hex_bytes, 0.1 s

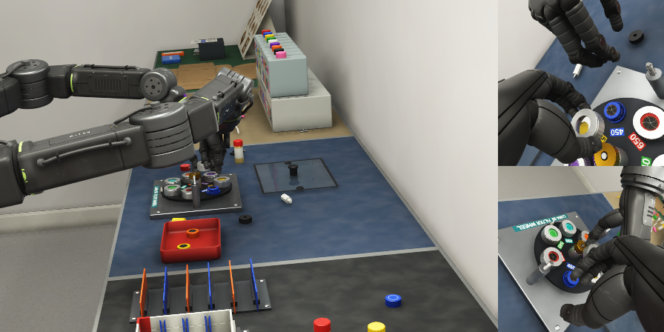R -109 500 1649, -1 100 0, -41 0 91, 31, tips 12 18 104, 20 61 106, 5 61 105, -8 34 55, -18 33 50. L -133 523 1743, 0 100 0, -96 0 29, 28, tips 13 -18 104, 20 -59 105, 5 -59 105, -9 -36 47, -18 -35 43. Base. Camera 604, -2 29 96, 100 7 0

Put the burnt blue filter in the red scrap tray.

7CE8BC8878008008009FD8008008008008008008008008008008008008008008007338B87B0800800800D7780380D8068008008007FF7F3800800800800800800800800800800
